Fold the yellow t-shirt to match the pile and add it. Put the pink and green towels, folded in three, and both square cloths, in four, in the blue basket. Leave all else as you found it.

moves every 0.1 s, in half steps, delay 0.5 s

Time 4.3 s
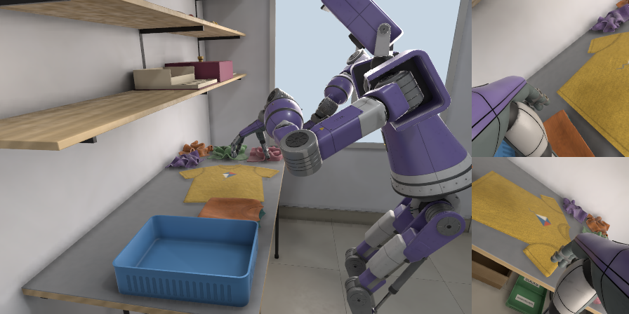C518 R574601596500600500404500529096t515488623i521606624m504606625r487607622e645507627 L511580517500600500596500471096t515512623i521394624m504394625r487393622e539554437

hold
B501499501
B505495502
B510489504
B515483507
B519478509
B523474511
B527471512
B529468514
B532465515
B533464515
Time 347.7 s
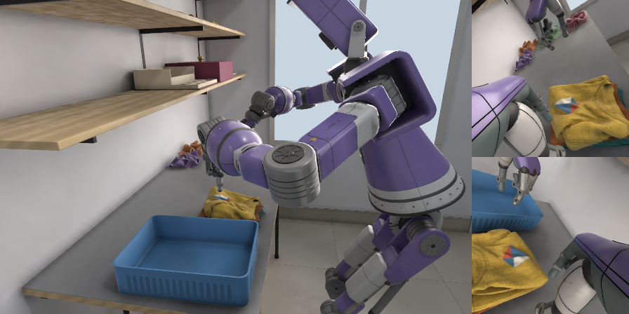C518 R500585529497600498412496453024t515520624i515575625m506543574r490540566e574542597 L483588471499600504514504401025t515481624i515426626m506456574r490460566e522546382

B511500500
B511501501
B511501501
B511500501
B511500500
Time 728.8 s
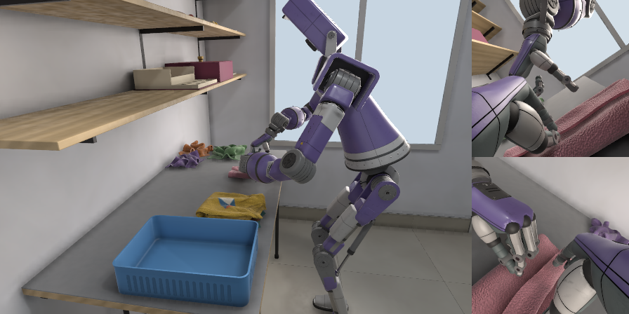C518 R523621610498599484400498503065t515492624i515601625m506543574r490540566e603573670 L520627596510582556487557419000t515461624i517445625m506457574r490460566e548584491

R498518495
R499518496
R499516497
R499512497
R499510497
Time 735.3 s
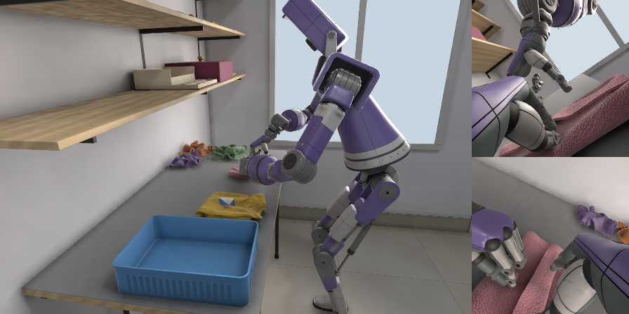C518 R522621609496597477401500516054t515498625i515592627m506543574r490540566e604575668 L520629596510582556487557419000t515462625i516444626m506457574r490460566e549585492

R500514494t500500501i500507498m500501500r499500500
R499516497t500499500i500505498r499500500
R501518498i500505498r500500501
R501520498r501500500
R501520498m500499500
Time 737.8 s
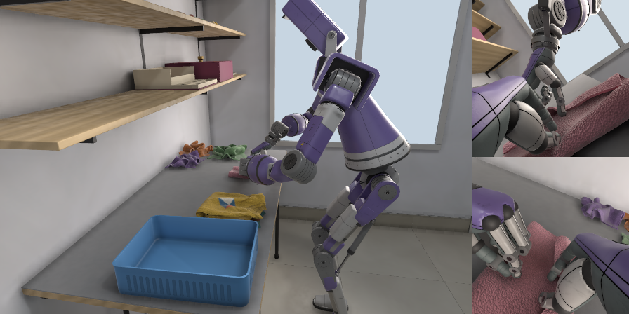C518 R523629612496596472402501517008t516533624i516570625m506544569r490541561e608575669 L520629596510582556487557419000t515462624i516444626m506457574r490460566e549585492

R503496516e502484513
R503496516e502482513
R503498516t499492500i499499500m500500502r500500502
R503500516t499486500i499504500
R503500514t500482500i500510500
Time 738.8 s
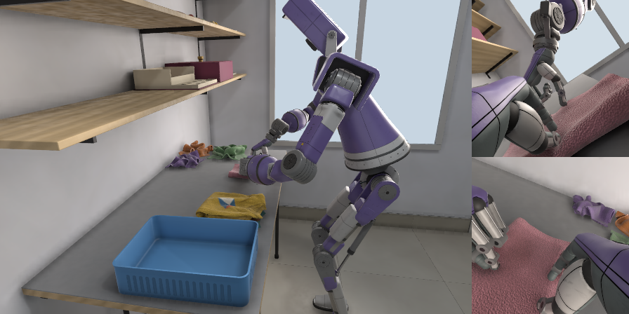C518 R525628621496596472402501517023t515520624i515574625m506544574r490541566e611568674 L520629596510582556487557419000t515462624i516444626m506457574r490460566e549585492

R499492502502498501500t500502500i500499500 L501490498500498500500t500503501i499499500
R501484503504498499500t500508500i500494500m500500499 L500480494t500504501i499498500
R501476503506496500500t500502500i500498500m500500501 L501474492497496501500
R499474502504496499500t500505500i500495500 L501470492t500501500i500498500
R499472504504496499500t500504500i500496500m500500501 L501468490497498501500
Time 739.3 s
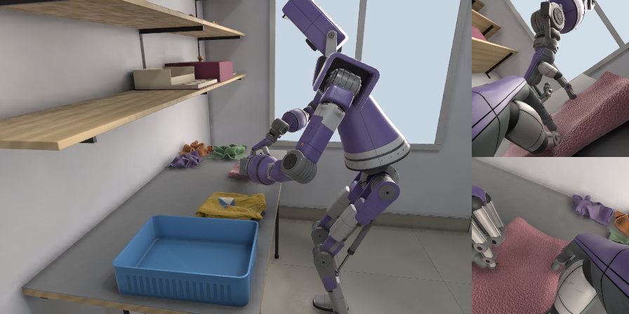C518 R525628621496596472402501517053t515500624i515593625m506544574r490541566e611568674 L520629596510582556487557419000t515462624i516444626m506457574r490460566e549585492

R500472506504496501500t500507500i500493500 L501468490497498501500t500500499i500498500
R502472507506496500500t500510500i500490500 L501472490498496499500
R500470506506496500500t500504500i500496500m500500499 L501472490498496499500t500502500i499498500
R500468513506490502500t501510499i501490499m500500497r500500498 L505476487496492501500t500503500i499497500
R504468518506482506500t500501500i500497500m500500499r500499500 L507478486496486501500t500503500
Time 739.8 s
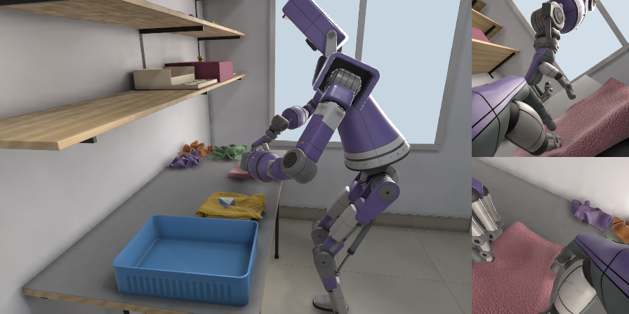C518 R525622622496597476401500514043t515507624i515587626m506544575r490541566e610565676 L520622594508583555488555418001t515465625i516442625m506457574r490460566e548581486

R505464527508478507500t500498500i500499500m500500501 L510478484496484501500t500504500i499496500e494470464
R507462534508476507500t500506499i500493499m500500501 L511478483494486500500t500502500e493468466
R508462543508476507500t500501500i499500500m500500501r500500501 L511476481494486500500t500505500i500495500
R511462546508478507500 L516480480494484498500t500502500i500498500
R510460548508478507500 L516480480494484498500t500505500i500494500
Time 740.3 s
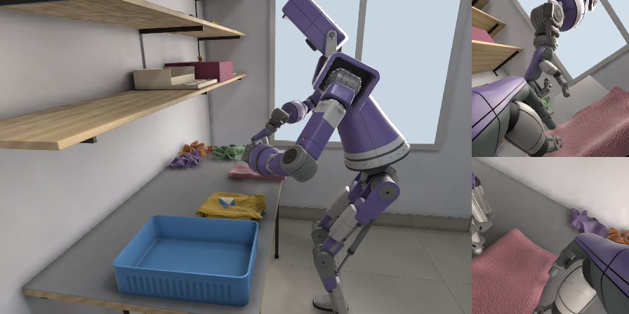C518 R525614625496598482400497506026t515518624i516575625m506544573r490541565e610558680 L521615590504585553494553415005t515468624i515439625m506457574r490460566e547577479

R510462548508478507500i500502500 L517482481494484498500t500502500i499498500
R509468546509478505500 L515484482494486500500t500506500i499494500
R510470544509476505500 L513486481494484500500t501502500i500498500
R509476535508476507500 L511488487494484500500t500506500i500494500
R507478528508478507500 L508490490494484500500
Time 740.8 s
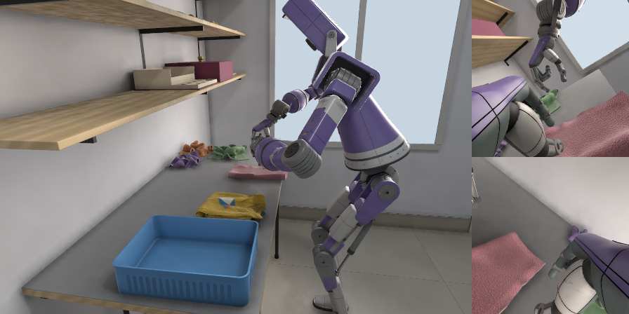C518 R527604636492599488402490484027t515518624i515576625m506544574r490540566e615539687 L524610585497588548507548412012t515472624i515434625m506457574r490460566e548571471

R503488516505488504500 L504494495t500504500
hold
hold
hold
hold
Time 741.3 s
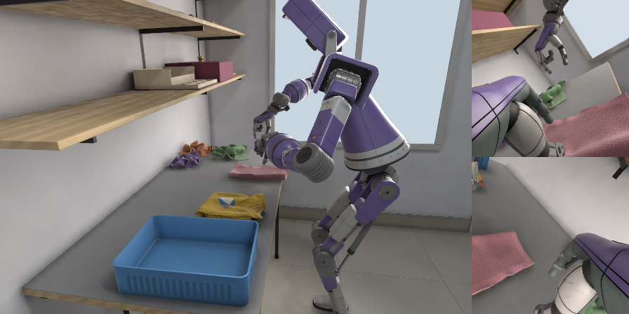C518 R529596647488599494408487463028t515517624i515576625m506544574r490540566e620524688 L527606581491590542519543412022t515479624i515427625m506457574r490460566e557574468

hold
B498498500
B492493500
B484486500
B476479500
B469473500
B465469500
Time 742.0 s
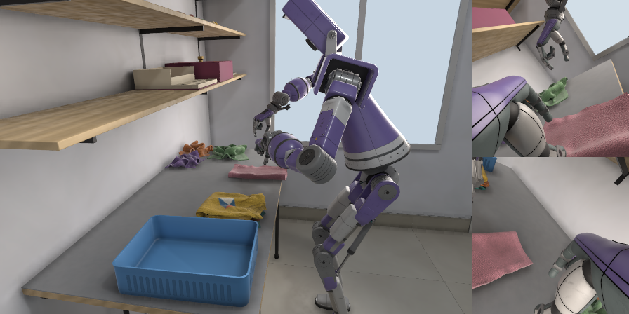C518 R529596648487599495409486461028t515517624i515577625m506544574r490540566e620524689 L527606581490590542520543412024t515481624i515426625m506457574r490460566e557574468

B463467500
B463467500
B465469500
B470473500
B476479500
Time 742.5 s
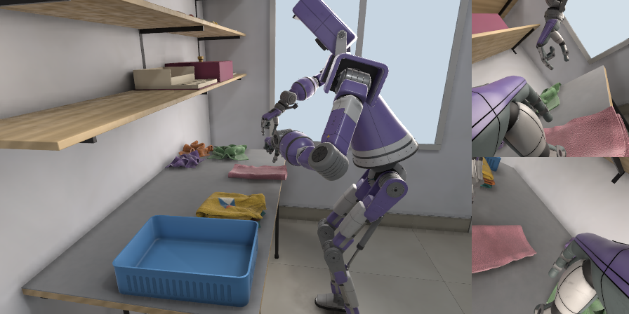C518 R545596656488599495409486461028t515517624i515577625m506544574r490540566e636524697 L543606589491590542520543412024t515481624i515426625m506457574r490460566e573574477

B484486500
B493493500
hold
hold
hold
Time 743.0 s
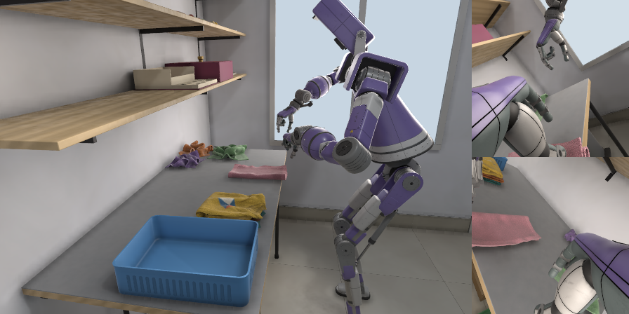C518 R565596668487599494409486461028t515517624i515577625m506544574r490540566e656524708 L563606601490591541520543412024t515481624i515426625m506457574r490460566e593574488

hold
hold
hold
hold
L500504500507488505500t500502500i500498500
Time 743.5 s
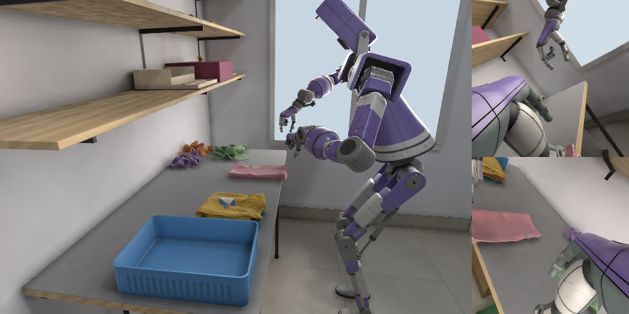C518 R567596669488599495409486461028t515517624i515577625m506544574r490540566e658524710 L565606602491590542520543412024t515481624i515426625m506457574r490460566e595574489

L503510499514476507500
L505512498518472509500t500503500i500497500
L503512499516472510500
L503516499516472510500t500503500i500497500
L503518499516472508500
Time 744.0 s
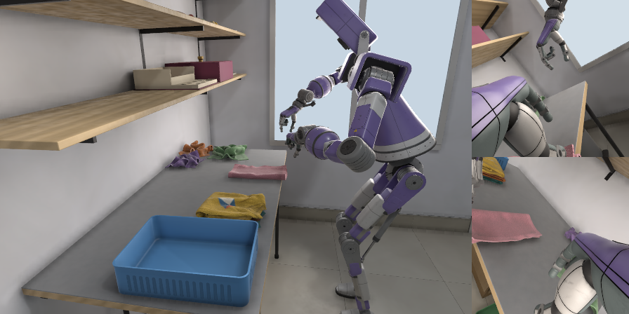C518 R567596669487599495409486461028t515517624i515577625m506544574r490540566e658524710 L565606602488590543522544413025t515481624i515426625m506457574r490460566e597575489

L503518499516472510500t500503500i500497500
L503518499516470510500
L503520497517470511500t500503500i500497500
L503522497517472511500
L503522499512474513500t500503500i500498500
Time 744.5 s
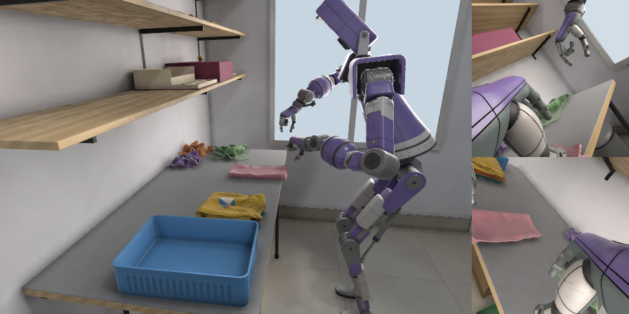C518 R567596669487599495409486461028t515517624i515577625m506544574r490540566e658524710 L565609602470581551539559429031t515485624i515422625m506457574r490460566e622586494

L504524499510476514500
L504516499505486510500
hold
L498500499
hold
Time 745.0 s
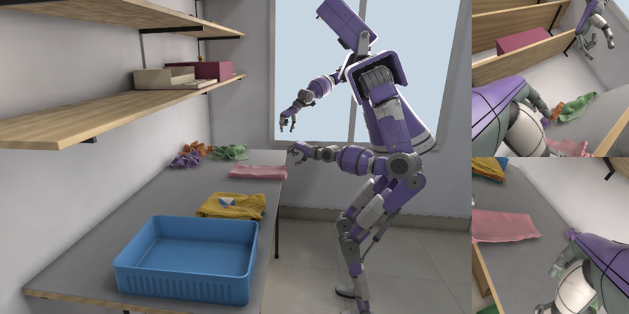C518 R567596669487599495409486461028t515517624i515577625m506544574r490540566e658524710 L565614601449569552548572450036t515488624i515418625m506457574r490460566e649591509

hold
L500500500502498501500t500501500i500498500
L503512499504492506500e507500509
L505526498508484513500t500502500e512500515
L506538496509476516500i500499500e511502523
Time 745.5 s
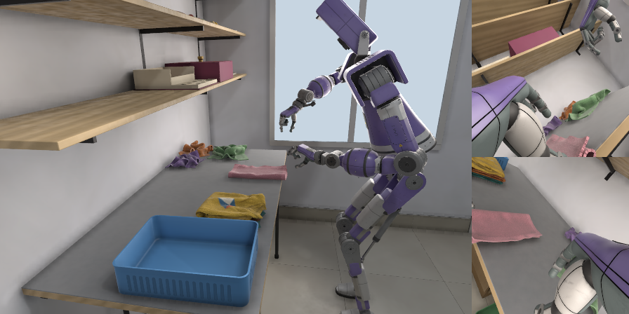C518 R567596669487599495409486461028t515517624i515577625m506544574r490540566e658524710 L565616601443566550547575455037t514489624i515418625m506457574r490460566e655591514

L508538496509476516500e506504525
L504522499507484511500e493506508
L503508499502494505500e483504489
Le480504480
L500500500t500501500i500499500e478502479
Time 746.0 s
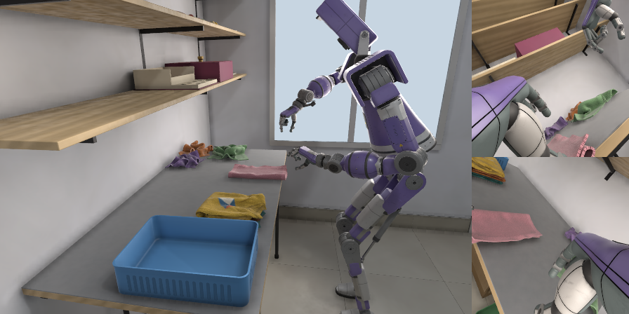C518 R567596669487599495409486461028t515517624i515577625m506544574r490540566e658524710 L565620601434559547546581463040t515491624i515416625m506457574r490460566e657591517

L502512501502492505500
L505528498506484513500t500502500i500498500
L510538497509478516500
L508534496511478517500t500502500i500498500
L509532499510478519500i500498500
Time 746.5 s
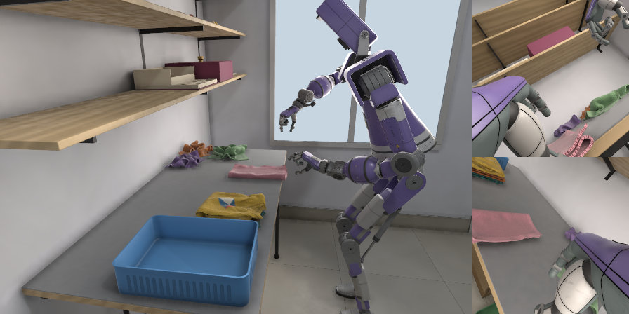C518 R567596669487599495409486461028t515517624i515577625m506544574r490540566e658524710 L566623600428554543544584469041t515491624i515415625m506457574r490460566e653592516

L506530500509478516500e480516550
L504520501505484510500e469514523
Le458510492
Le454506475
Le452504474
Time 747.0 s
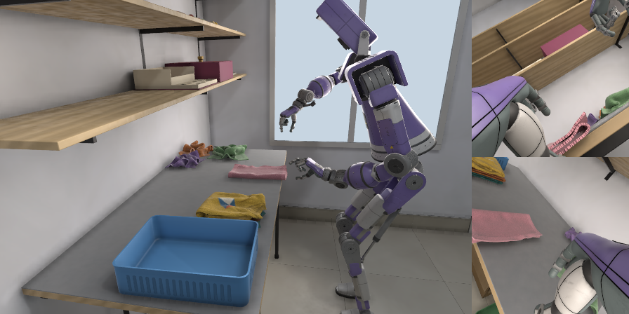C518 R567596669487599495409486461028t515517624i515577625m506544574r490540566e658524710 L567631599414539533536592483044t515494624i515413625m506457574r490460566e650595525

Le447504475
Le448504479
Le444502484
L500502500501498503500t500502500i500499500e450502497
L502510501506490508500e472506526
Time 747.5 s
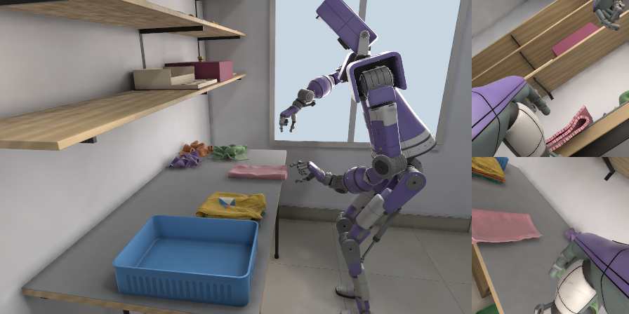C518 R567596669487599495409486461028t515517624i515577625m506544574r490540566e658524710 L568633599410534527532594488045t515494624i515412625m506457574r490460566e640598525

L504514501509484512500
L503508503506488508500
hold
hold
hold
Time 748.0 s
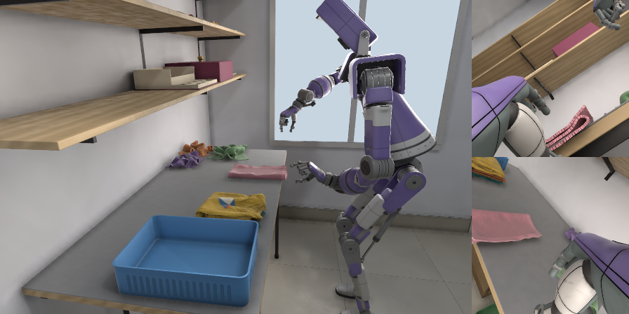C518 R567596669488599495409486461028t515517624i515577625m506544574r490540566e658524710 L568634598409532525530595490046t515495624i515411625m506457574r490460566e627599524

L481500506500496500500
L462500512500494500500
L453500513500496500500
L454502509
L459496509
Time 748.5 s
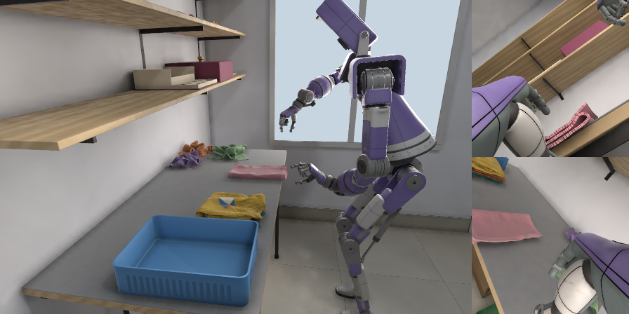C518 R567596669487599495409486461028t515517624i515577625m506544574r490540566e658524710 L568635599406528521527596494047t515496624i515411625m506457574r490460566e628599529

L466494507t500498500i500502500
L479488505501500498500t501497500i501503500
L490486503499500496500t501491500i501509500m500500498r500500498
L497486501498500493500t500496500i500503500m500500501r500500501
L498486499497500490500t500496500i500504500m500500501r500500501
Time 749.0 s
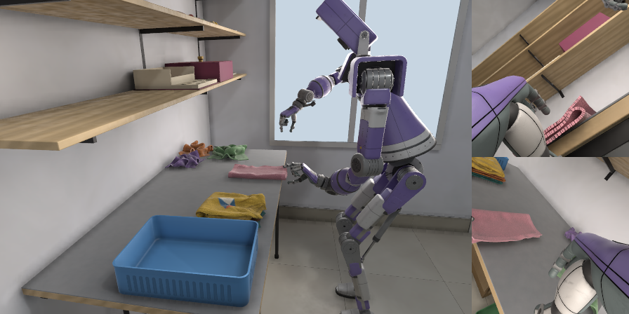C518 R567596669487599495409486461028t515517624i515577625m506544574r490540566e658524710 L557635601406528518527596495047t515496624i515411625m506457574r490460566e623600533

L498486499497500490500t500490499i500510499m500500499r500500499e502498477
L498486499498500489500t500497500i500504500m500500501r500500501e504496478
L497486501497500484500t500501500m500500501r500500501e507496479
L496486501496500482500t500496500i500505500m499500500r500500501
L496488501496500482500t500499500i500502500m500499500
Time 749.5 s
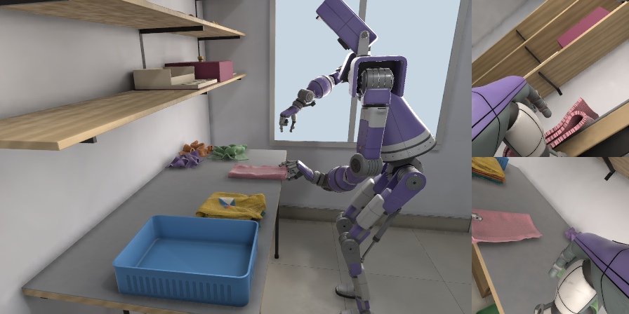C518 R567596669487599495409486461028t515517624i515577625m506544574r490540566e658524710 L554631602407532518532595494037t515489624i515417625m506457574r490460566e623600530

L494490500496500482500t500498500i500502500m500500499
L489494502496500482500t500492499i500508499m500500499r500500498
L486496503498500482500t500496500i500504500m500500501r500501500
L489500502497500484500t500496500m500500501r500500501
L490502503498500487500t500499500i500501500m500500501r500500501
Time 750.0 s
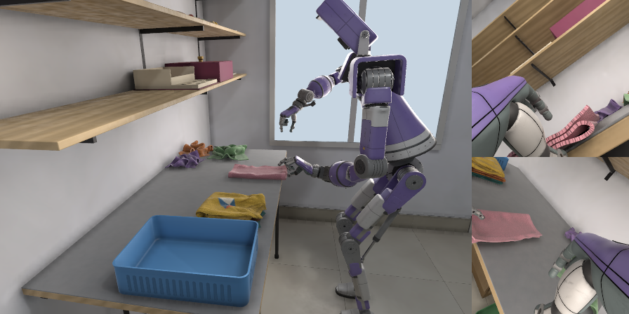C518 R567596669487599495409486461028t515517624i515577625m506544574r490540566e658524710 L553628602413546517545589491027t515483624i515426625m506456574r490460566e625599525

L490502503499500491500t501492499i501509499m500500498r500499498
L493504502498500493500t501489498i501512497m500500497r500500497
L498504499t501484496i502516495m500500497r500500497
L503504499t500488497i501511497m500500497r500500497
L504504499t499504502i499495503m500500503r500500503
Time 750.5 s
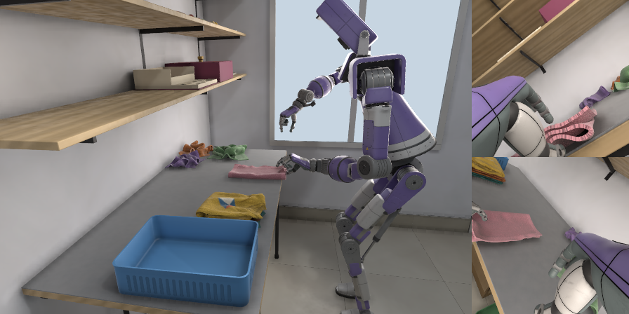C518 R567596669487599495409486461028t515517624i515577625m506544574r490540566e658524710 L551628602420558515557581489021t515479624i515429625m506457574r490460566e627599524

L504504499t499507503i498494504
L504504499t500500501i500498501m500500503r500500502
L503504499t501487497i502512496m500500498r500500497
L502504501t502479494i503519493m500500497r500500497
L502504501m500500497r500500497
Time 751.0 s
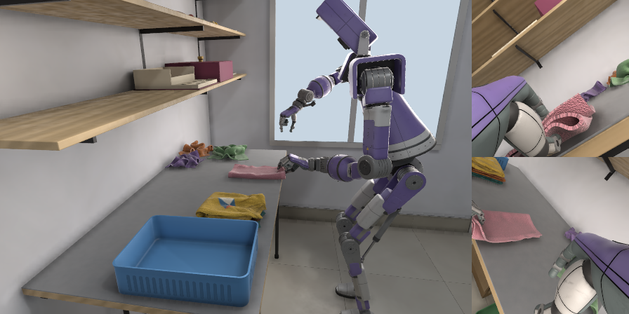C518 R567596669487599495409486461028t515517624i515577625m506544574r490540566e658524710 L550629603423562515561579488002t516467622i517442623m506457571r490460563e627599524

Lm500500497r500500497
Lt501486495m500500497
Lt501485495i502514495m500500497r500500497
Lm500500497r500499497
Li503515494m500500497
